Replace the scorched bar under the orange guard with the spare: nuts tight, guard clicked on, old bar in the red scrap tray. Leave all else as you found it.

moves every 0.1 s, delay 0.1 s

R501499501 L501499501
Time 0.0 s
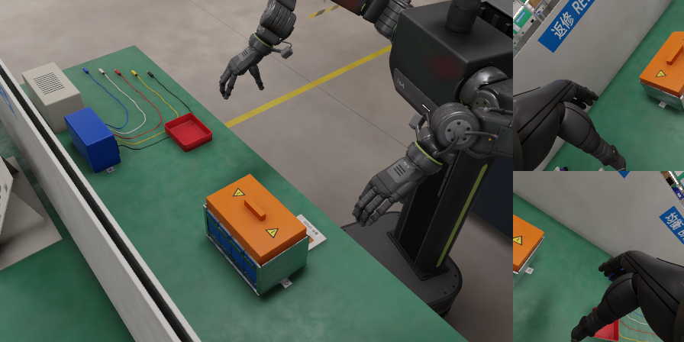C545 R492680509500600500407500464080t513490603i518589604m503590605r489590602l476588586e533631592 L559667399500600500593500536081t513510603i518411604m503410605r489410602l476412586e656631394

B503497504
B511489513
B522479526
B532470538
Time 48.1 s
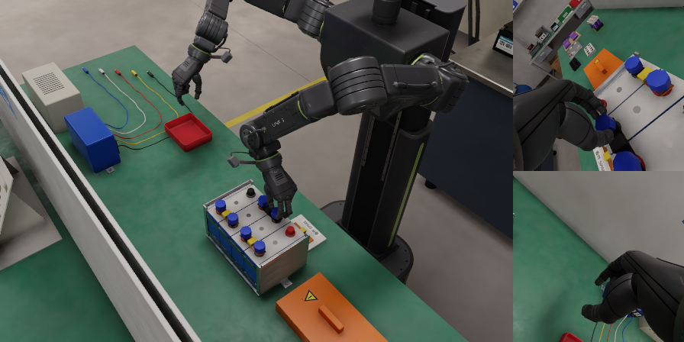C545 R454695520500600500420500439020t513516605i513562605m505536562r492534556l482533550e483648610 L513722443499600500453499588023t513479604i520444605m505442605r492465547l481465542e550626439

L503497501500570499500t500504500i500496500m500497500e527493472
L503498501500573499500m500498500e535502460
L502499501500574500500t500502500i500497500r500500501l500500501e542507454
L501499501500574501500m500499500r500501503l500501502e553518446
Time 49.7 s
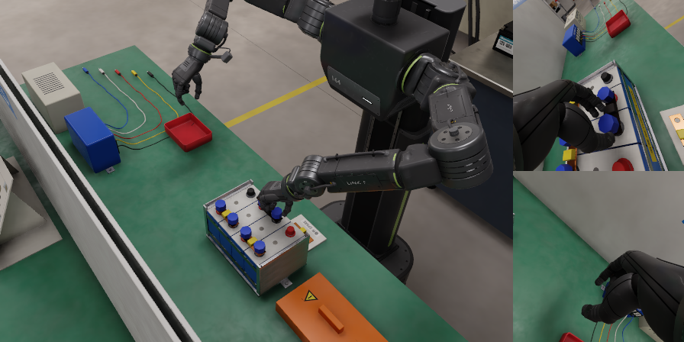C545 R454695520500600500420500439020t513516605i513562605m505536562r492534556l482533550e483649610 L513721443502600498575497434031t513483604i520438605m505439605r492466555l482467549e593647405

L502498501503572501500e468537505
L501499503503574501500e454522512
L501500503502575500500e444510519
Re499500498 L501502503502575500500e437494526
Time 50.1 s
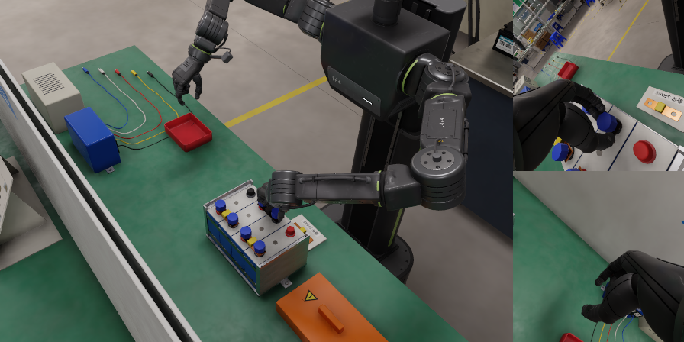C545 R454695520500600500420500439020t513516605i513562605m505536562r492534556l482533550e483648610 L514722443501600499507499400031t513483604i520438605m505439605r492466556l483467550e582656408

L501503503501574500500e429468538
L500502501500557500500e440460538
L500500499499535500500
hold
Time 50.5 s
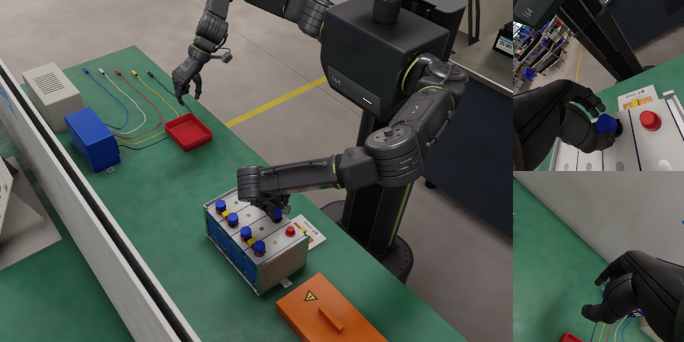C545 R454695520500600500420500439020t513516605i513562605m505536562r492534556l482533550e483649610 L513723444500600501444500417031t513483604i520438605m505439605r492466556l483467550e564647418

hold
hold
hold
Lt500499500i500501500m500501500
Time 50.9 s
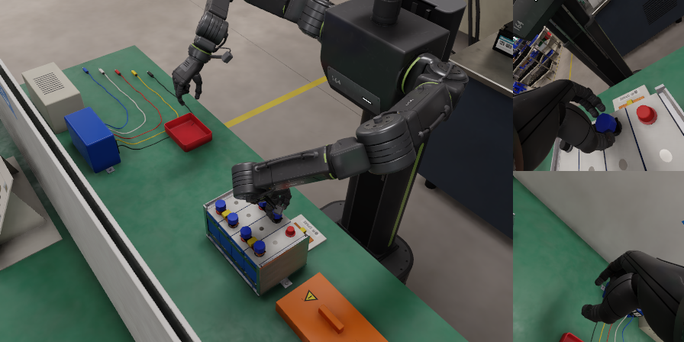C545 R454695520500600500420500439020t513516605i513562605m505536562r492534556l482533550e483649610 L514723443500600500440500420031t513483604i520438605m505439605r492466556l483467550e562646419

Lt500496500i500504500m500505500
hold
Lt500496500i500504500m500504500
Lt499497500i500504500m500505500
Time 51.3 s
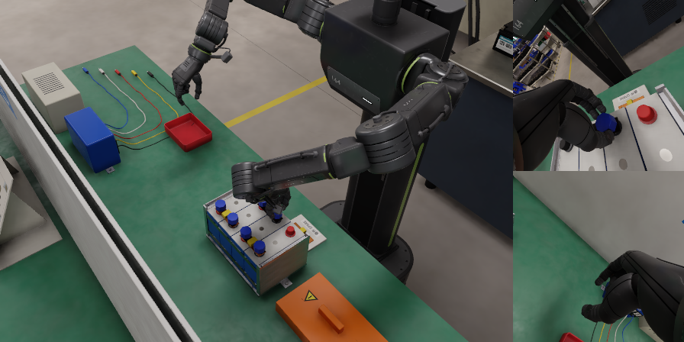C545 R454695520500600500420500439020t513516605i513562605m505536562r492534556l482533550e483649610 L513723443500600500440500420024t513479604i520442605m505443605r492466556l483467550e562646419

Lt499497500m500500501
Lt500499500i499500500m500501500
Lt501494498i499502499m500503498r500500498l500500499
Lt501489497i499505499m500506497l500500498
Lt501488497r500500497
L502499500500498500500i499507498m500507498l500500498
L502499500500480500500t501488497r500500498l500500498
L502500500500456500500i499507498r500500498e534510477
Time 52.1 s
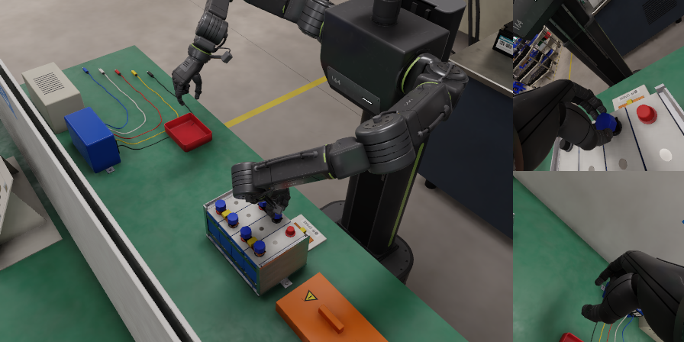C545 R454695520500600500420500439020t513516605i513562605m505536562r492534556l482533550e483649610 L513723443500600500441500419020t513477604i520444605m505444605r492466553l482467548e563646418

L502500499500436500500t502487497r500500498l501500498e556521466
L502499499500425501500r500500498
L502499499501420501500r500500498l500500498
L501499499501420501500m499507498r500500498l500500498e557493481
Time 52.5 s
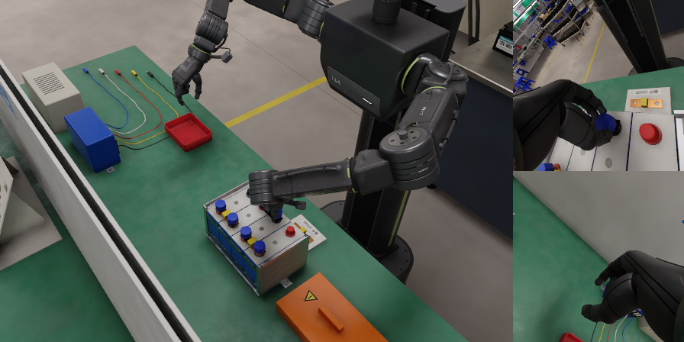C545 R454695520500600500420500439020t513516605i513562605m505536562r492534556l482533550e484649610 L514723443501600498502498400020t512477604i520444605m506444605r492466550l483467546e580649409

L501499500502432502500
L501498500502449502500
L501499501502463502500i499508498m500507497r499499499l500499499
L501499501501471501500
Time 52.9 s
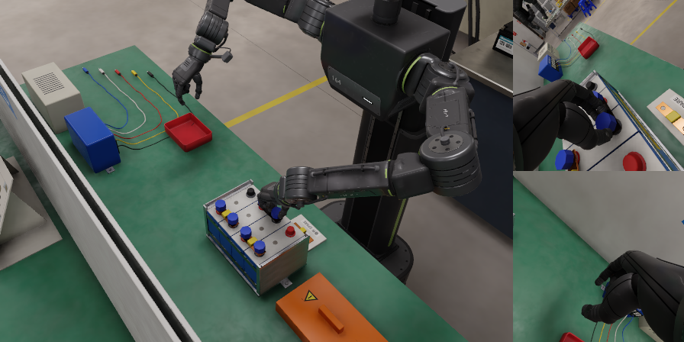C545 R455695520500600500420500439020t513516605i513562605m505536562r492534556l482533550e483649610 L514722443501600499567499426020t513476604i520443605m505445605r492466549l482467544e591644406

L501499501501474501500e489462512
L501499500500475500500e482457517
L502499500500475500500t503486496r500499499l500499499e484465516
L502499501500476500500e496486506
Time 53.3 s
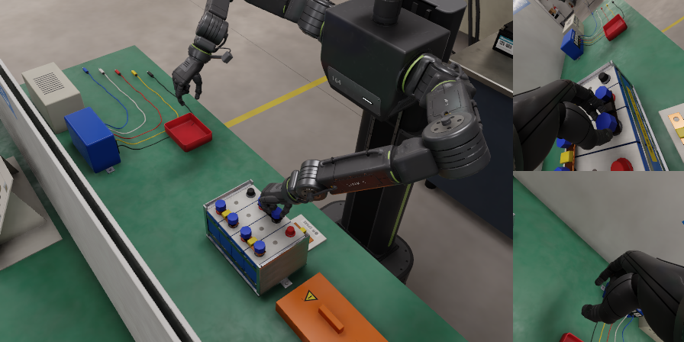C545 R454695520500600500420500439020t513516605i513562605m505536562r492534556l482533550e483648610 L514723443501600500586499448019t513477604i520444605m505446605r491465548l482466543e587632410

L502499502501476500500
L501499501501475501500
L501499500500474501500
L500499500500474501500e516537487
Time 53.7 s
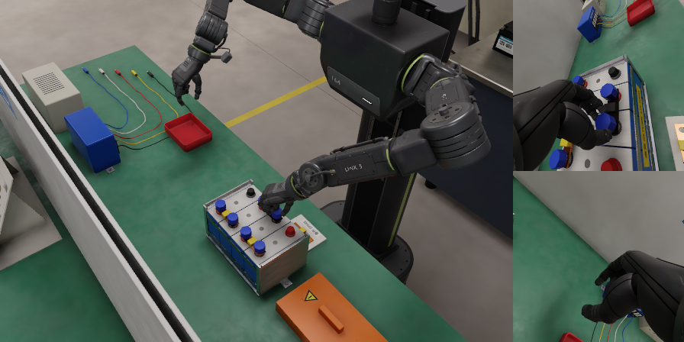C545 R454695520500600500420500439020t513516605i513562605m505536562r492534556l482533550e483649610 L514723443501600500596499472019t511477604i520444605m505445605r491465547l482465542e591637408

L500499500500474501500
L500499500500462501500
L500499500500446500500
L500499500500431501500e464521507
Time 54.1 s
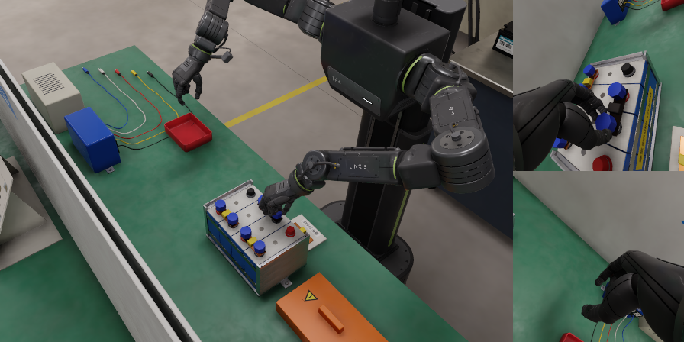C545 R455695520500600500420500439020t513516605i513562605m505536562r492534556l482533550e483649610 L514723443501600501600499504019t512477604i520444605m505445605r491465547l482465542e592647405

L500499501499422501500e442501517
L500499501499419501500e426476532
L500499501498418501500e417455549
L500498500497418500500t506486496m500506498r500499500e420447562
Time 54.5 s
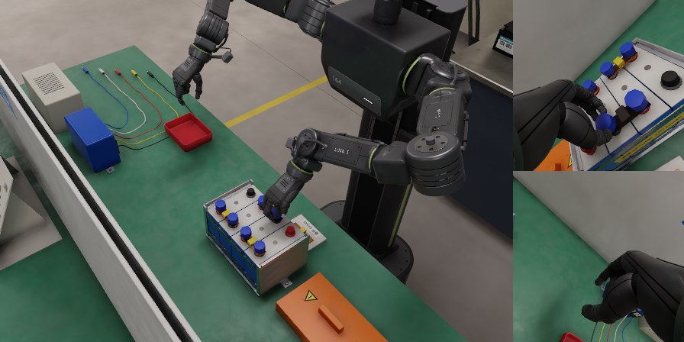C545 R455695520500600500420500439020t513516605i513562605m505536562r492534556l482533550e483649610 L514723443501600503566497575019t511477604i520444605m505445605r491465547l482465542e573643413

L501498499497417499500e429454567
L501498499497417499500e443465564
L501498499498418500500e455479556
L500498500498435500500e470489540
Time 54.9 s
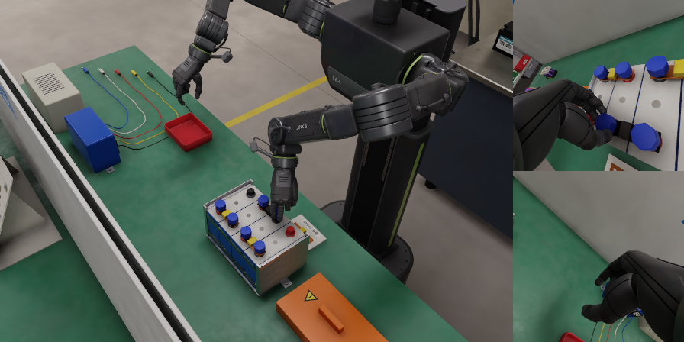C545 R454695521500600500420500439020t513516605i513562605m505536562r492534556l482533550e483649610 L514723443500600501484499599019t512478604i520445605m505446604r492464547l482465542e554630432

L500498500499459500500
hold
hold
hold
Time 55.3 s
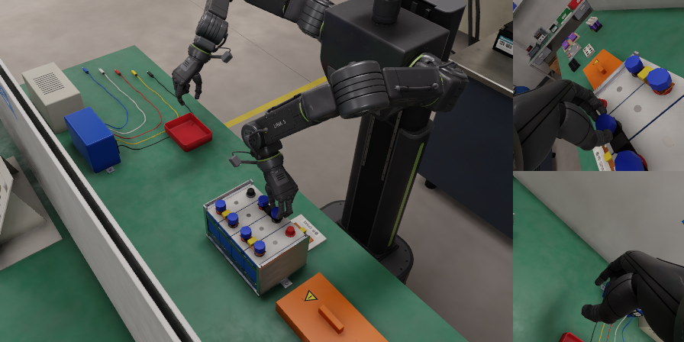C545 R454695520500600500420500439020t513516605i513562605m505536562r492534556l482533550e483648610 L514722443499600500442500581020t512478604i520445605m505446605r492464547l482465542e550629438

hold
Lt506486496i499505499m500504499e498498504
L500497499501503500500t503494499i499502500m500502500
L500495499500524500500t500501500i500500499m500500499e504484506
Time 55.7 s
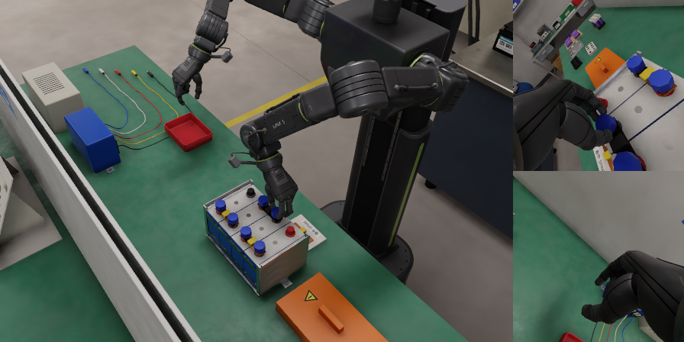C545 R454695520500600500420500439020t513516605i513562605m505536562r492534556l482533550e483649610 L514722443499600500441500581020t512478604i520445605m505446605r492464547l482465542e550628438

L500494499500548499500i500499500m500499500
L501494500500567499500t500502500i500498500m500499500e521481487
L502496501500576498500t500501500m500499500e534496464
L503498502500580499500t500503500i500496500m500497500e543503453
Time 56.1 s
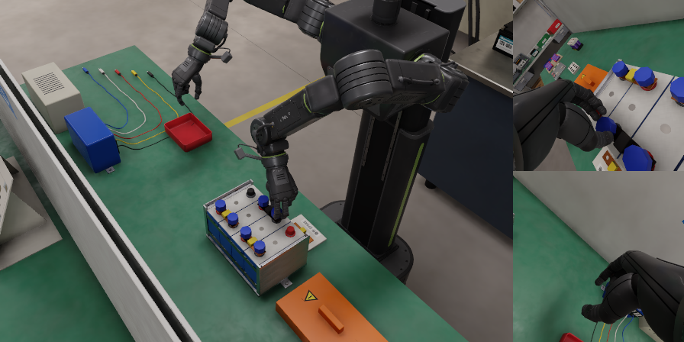C545 R454695520500600500420500439020t513516605i513562605m505536562r491534556l482533550e483649610 L513721442500600500486500599025t512481604i520443605m504444605r492464547l482465542e555623435

L503499502501581500500i500498500e555517442
L502500503501582500500e569533434
L502499503501582501500i500499500m500497500r500502502l500501503e582548433
L502499500500581501500r500501503e586555442
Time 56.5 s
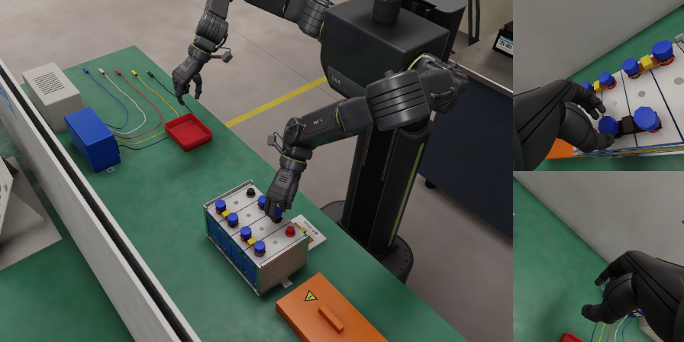C545 R454695520500600500420500439020t513516605i513562605m505536562r492534556l482533550e483649610 L513721443502600502567497574030t512483604i520441605m504441605r492464547l482465542e574630416

L503499498499579502500t501500500i500498500m501498500r500502506l501502505e576549459
L503499496499568503500l500501502e556532476
L502498497500556503500r500500503
L500498498501546503500r500500502l500500501
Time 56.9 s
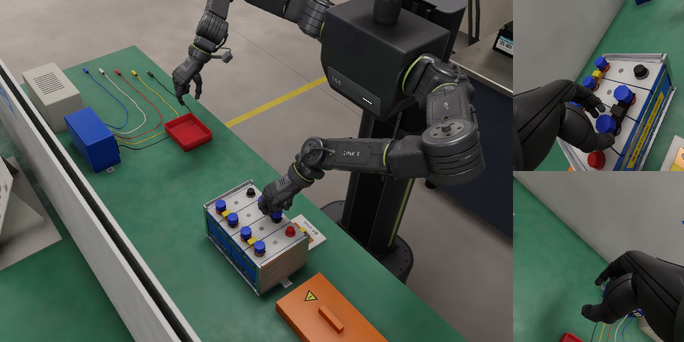C545 R455695520500600500420500439020t513516605i513562605m505536562r492534556l482533550e483649610 L514721443503600500600497501032t512483604i520439605m505439605r492466553l482467547e593641406

L499498498501540502500r500500502e493478507
L498498498500538502500e497497501
L498498498500539502500l500500501e506526493
L499498499500541502500l500500501e510549489
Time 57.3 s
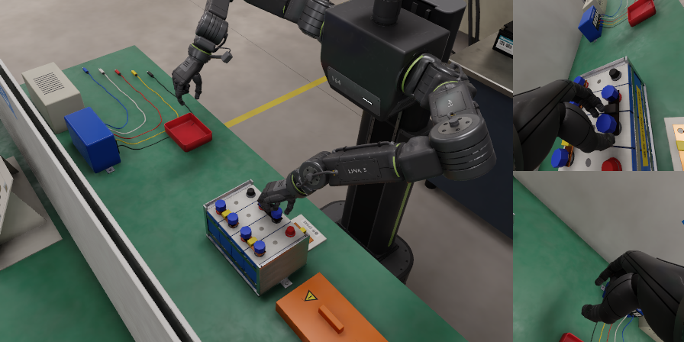C545 R454695520500600500420500439020t513516605i513562605m505536562r492534556l482533550e483649610 L514721443502600499590498457032t513483604i520439605m505439605r492466555l482467548e592639407

L501499500501544501500l500500501
L502499500501554500500l501500501
L502499501501565500500
L501500502502575500500l500500501e454524511
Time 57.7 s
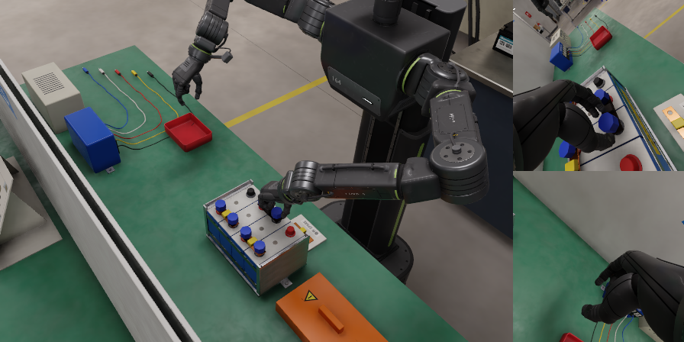C545 R455695520500600500420500439020t513516605i513562605m505536562r492534556l482533550e483649610 L514721442502600498559497419032t513483604i520439605m505439605r492466555l482467549e591654405

L501500503503579500500l500500501e442511518
L501502503502581500500e432491528
Re500497499 L501503503502579500500e424464540
L501502501500560500500e437458539
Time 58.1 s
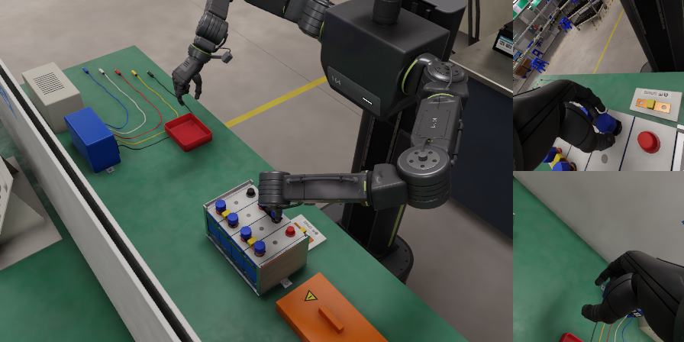C545 R454695520500600500420500439020t513516605i513562605m505536562r492534556l482533550e483649610 L514722443500600500478500402032t513483604i520438605m505439605r492466555l482467550e572654412

L500499498499536500500
hold
hold
hold
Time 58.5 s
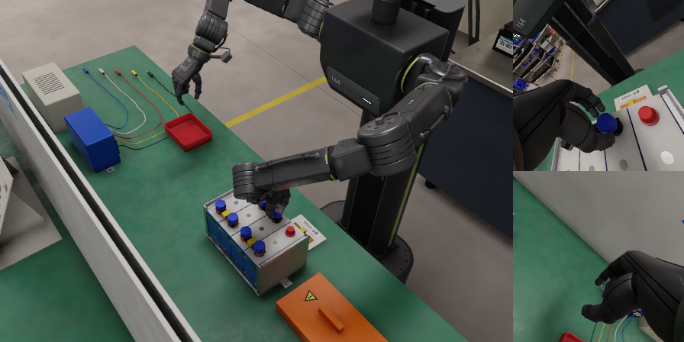C545 R454695520500600500420500439020t513516605i513562605m505536562r492534556l482533550e484648610 L513722443500600500441500419032t513483604i520438605m505439605r492466555l482467550e563646419

hold
L501499500t500498500i500501500m500502500
Lt500495500i500504500m500505500
Lm500505500
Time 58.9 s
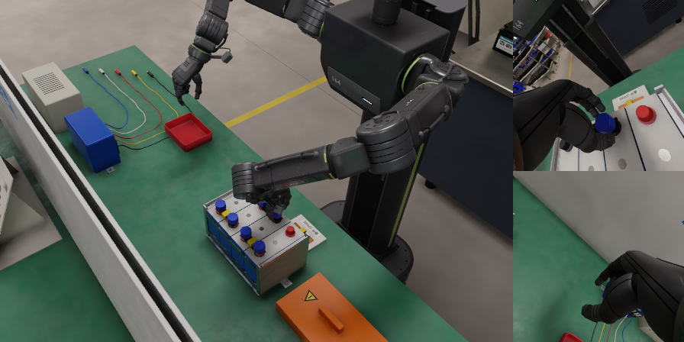C545 R454695520500600500420500439020t513516605i513562605m505536562r492534556l482533550e484648610 L514722443500600499440500420030t513482604i520439605m505440605r492466555l482467550e562645419

Lt500496500i500504500m500505500
Lt500496500i500504500m500505500
Lt500501500i500504500m500500499
Lt500499500i500499500m500502499
Lt500493498i499502499m500504498l500500499
Lt501488497i499504499m500507498r500500497l500500498
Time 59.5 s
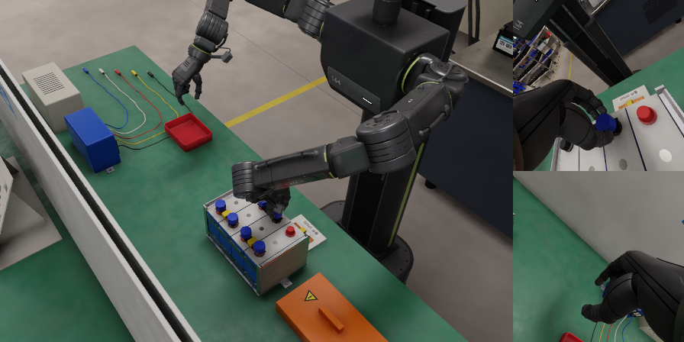C545 R454695520500600500420500439020t513516605i513562605m505536562r492534556l482533550e484648610 L514722443500600499440500420023t513479605i520443605m506443605r492466555l482467550e562645419

Ll501500498
L501499500500498500500l501500498
L502500500500482500500r500500498l501499498
L502500500500460500500r500500498e531508479
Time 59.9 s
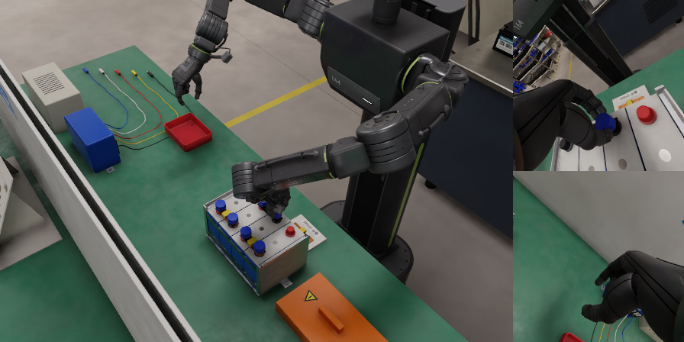C545 R454695520500600500420500439020t513516605i513562605m505536562r492534556l482533550e484648610 L514722443500600499444500417021t513477604i520444605m506444605r492466552l483467547e563645418

L502500500500441500500r500500498l500500498e550516469
L502500500501431501500e560519467
L501499500501427501500t501489497i499504499m499507498r500500498l500500498
L501499500501426501500t501488497i499505499r500500498
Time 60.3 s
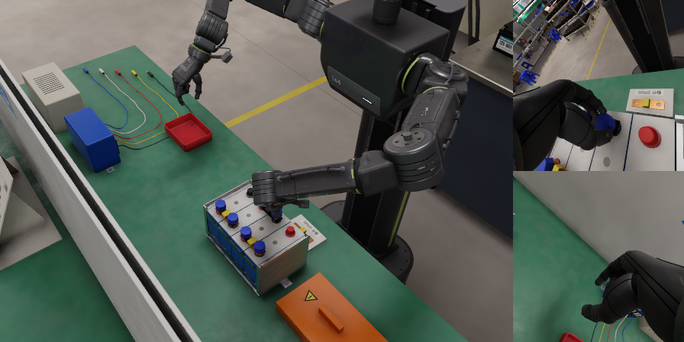C545 R454695520500600500420500439020t513516605i513562605m505536562r492534556l482533550e484648610 L514722443501600498507498400021t512477604i520444605m506444605r492466550l482467545e579649409

L501499500501428501500t502486496i499506498m499508497l500499498e547487487
L500499500501430502500r500499498e530474496
L500499500501439502500
L500499501501453502500l500499499
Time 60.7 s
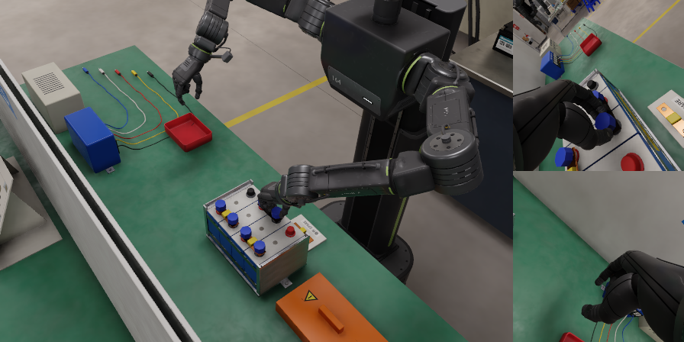C545 R455695520500600500420500439020t513516605i513562605m505536562r492534556l482533550e483648610 L514722443502600498575497433020t514477604i520444605m505444605r492465548l482466543e590642407

L501499501502466502500e483451519
L502499501502473501500e492474510
L502499501501476500500t499486496m500507498r499499500
L501499501500476500500
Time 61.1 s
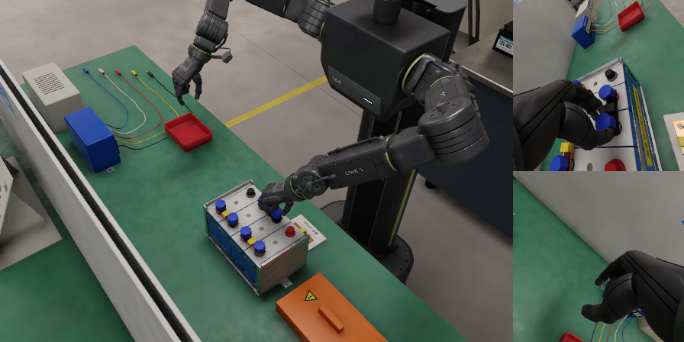C545 R454695520500600500420500439020t513516605i513562605m505536562r492534556l482533550e483648610 L514722443501600500593499462020t513477604i520445605m505445605r492465547l482465543e588632410

L501499501500470500500t500490498i500503500m500505499e522546483
L500499500499456501500t502488497i500504499m500507497
L500499498499441501500t504487496m500508497
L500499498499430502500t505486497i499504499m500509497e480535499
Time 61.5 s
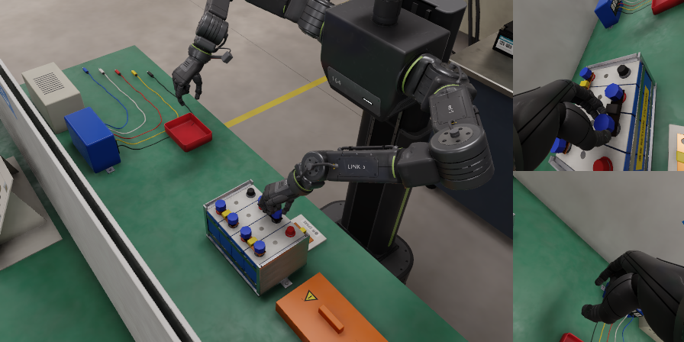C545 R455695520500600500420500439020t513516605i513562605m505536562r492534556l482533550e484648610 L514722444502600501600497502020t511477604i520445605m505443605r491464547l482465543e593645405

L500498499499426502500i499505499e458514509
L500499500499425502500t502487496e438489522
L500499500499425501500e425466537
L500499500498425500500e421451551
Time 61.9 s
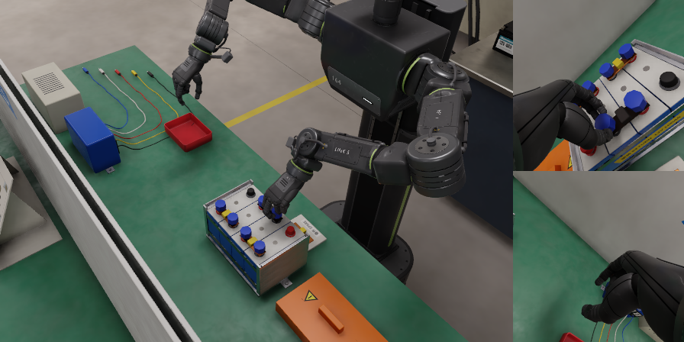C545 R455695520500600500420500439020t513516605i513562605m505536562r492534556l482533550e483648610 L514722443501600503568498573020t512477604i520445605m506444605r491464547l482465543e578646410

L501498499497424500500e426449561
L501498499497424499500e436457563
L502498499497424499500e448469559
L502498499498424499500e459480552
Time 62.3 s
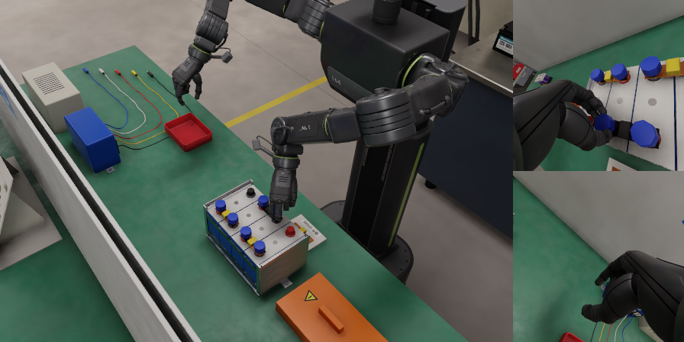C545 R454695520500600500420500439020t513516605i513562605m505536562r492534556l482533550e483648610 L513722443500600501494499600020t512477604i520445605m506444605r491464547l482465543e557632428

L501497500499433500500e469488542
L501495500499454500500e481490530
L501493501500475500500e490492519
Le495494511
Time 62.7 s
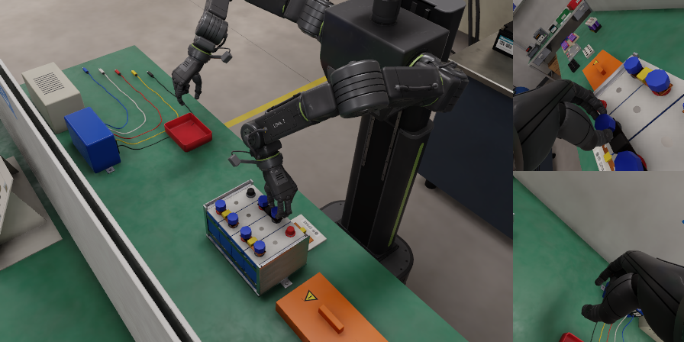C545 R454695520500600500420500439020t513516605i513562605m505536562r492534556l482533550e483648610 L513721443499600500440500580020t513478604i520445605m506445605r491464547l482465543e550628439

Lt502487497i499504499m499506498r500499499
Lt501490498i499502499m499505498
hold
Li500503499
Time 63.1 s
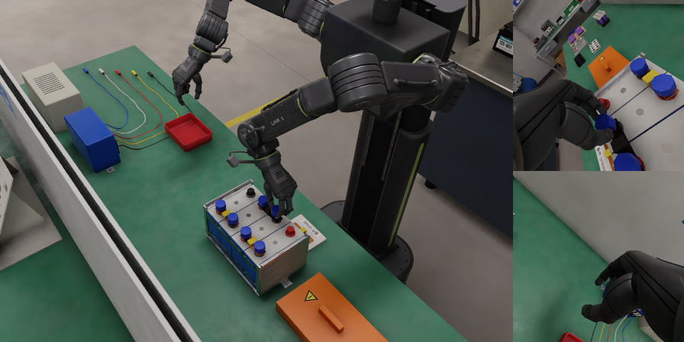C545 R454695520500600500420500439020t513516605i513562605m505536562r492534556l482533550e483648610 L513721443500600500437500578020t513477604i519444605m505444605r491464547l482465543e550626440

hold
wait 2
L502500499
hold
hold
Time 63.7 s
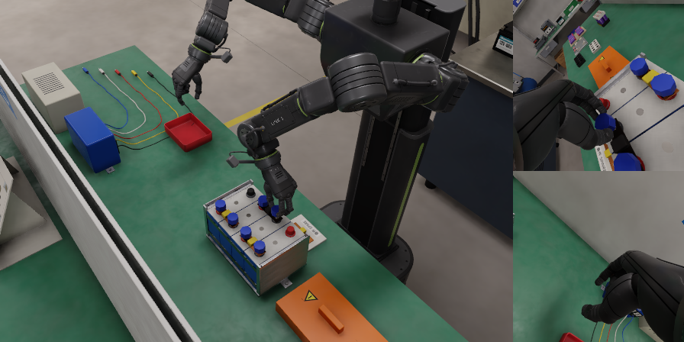C545 R454695520500600500420500439020t513516605i513562605m505536562r492534556l482533550e483648610 L514721443500600500437500578020t513477604i520444605m505444605r491464547l482465543e550627440

hold
hold
L501491500500506500500t499491498i499504499
L501484499500514500500
L500481497500530500500
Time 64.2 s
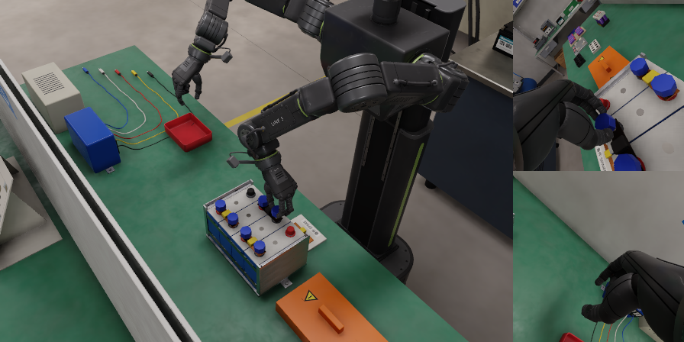C545 R454695520500600500420500439020t513516605i513562605m505536562r492534556l482533550e483648610 L514720443500600500440500580021t513477604i520444605m505444605r491464547l482465543e551625440

L500483495500545500500
L499488493500556500500t500489497m501506498
L498491492500562500500t501487497i499505499m501507498e531490474
L497494490500563500500t501486496m500508497e538500462
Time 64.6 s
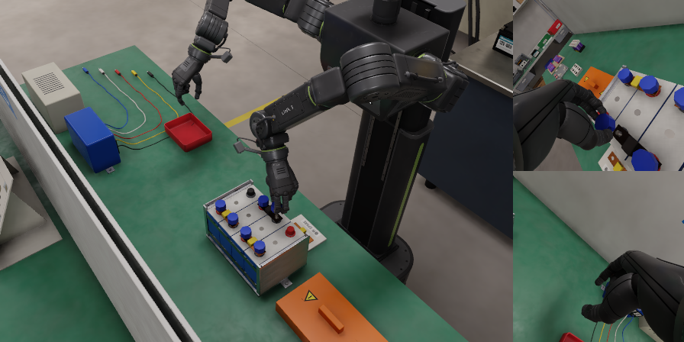C545 R454695520500600500420500439020t513516605i513562605m505536562r491534556l482533550e483648610 L513715441500600501483499598020t512477604i520444605m505444605r491464547l482465543e557618436

L497495490500564500500e545509453
L497497489500564501500e555524444
L497498489500565501500i500506498e564540439
L497499488500564501500e571554440
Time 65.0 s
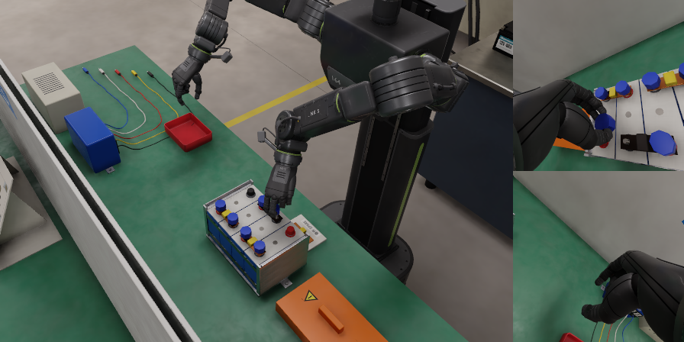C545 R454695520500600500420500439020t513516605i513562605m505536562r492534556l482533550e484648610 L511714438501600501550498586020t512477604i519444605m505444605r491464547l482465543e573624420

L497500487499564502500e571559450
L498501485499564502500e563549465
L498503485500564502500e550537478
L498504486500561501500e534527487
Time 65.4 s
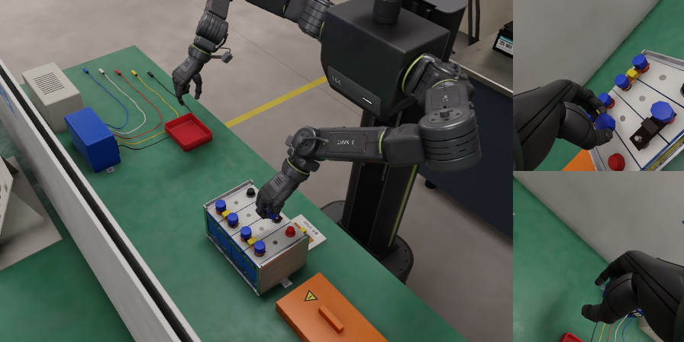C545 R454695520500600500420500439020t513516605i513562605m505536562r492534556l482533550e484648610 L510714435502600500594498533020t512477604i520445605m505444605r491464547l482465543e593639407

L497504488501558502500e520522492
L495505490501555503500e511534493
L496507491501556503500e500541495
L497510494501555502500e492546497
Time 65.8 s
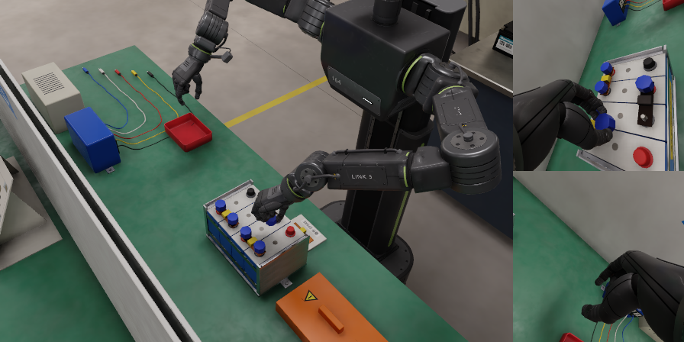C545 R454695520500600500420500439020t513516605i513562605m505536562r492534556l482533550e483648610 L509716431503600499596497471020t512477604i520445605m505444605r491464547l482465543e597648404

L499513497501553502500e482540501
L500516500502544502500e479532503
L501518501502529502500e484521503
L501518501501515501500
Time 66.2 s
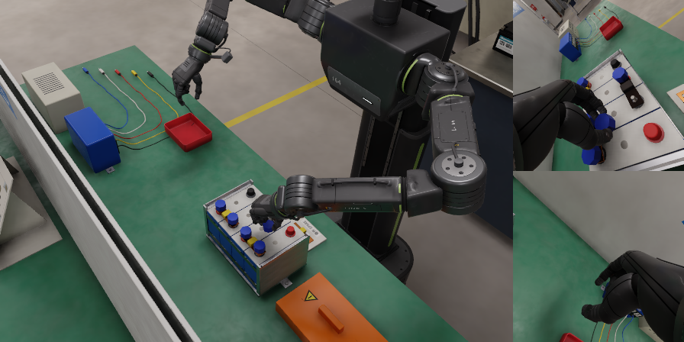C545 R454695520500600500420500439020t513516605i513562605m505536562r492534556l482533550e484648610 L508720430501600500567499426020t512477604i520445605m505444605r491464547l482465543e593659405

L501515501
L501510500t500491498i499503499m500506498
L501506500
hold
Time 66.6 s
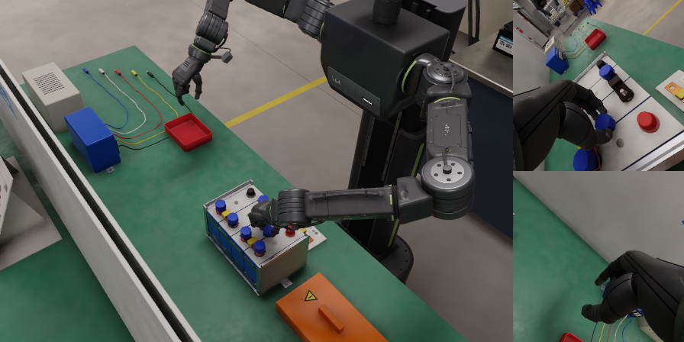C545 R454695520500600500420500439020t513516605i513562605m505536562r492534556l482533550e484648610 L508725430501600500561500421020t512477604i520445605m505444605r491464547l482465543e591661405

hold
hold
L501499500t501492498m500505498
L501498500t500497500i500501500m500502500
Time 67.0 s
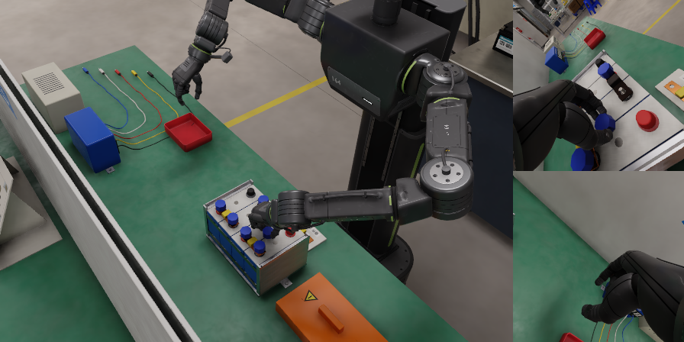C545 R454695520500600500420500439020t513516605i513562605m505536562r492534556l482533550e484648610 L508726430501600500561500421020t512477604i520445604m505444605r491464547l482465543e591661405

Lt500501500i500499500m500499500
L501496500t500501500
L501489501t500501500i500498500m500498500
L501481502500503500500t500502500i500497500m500498500
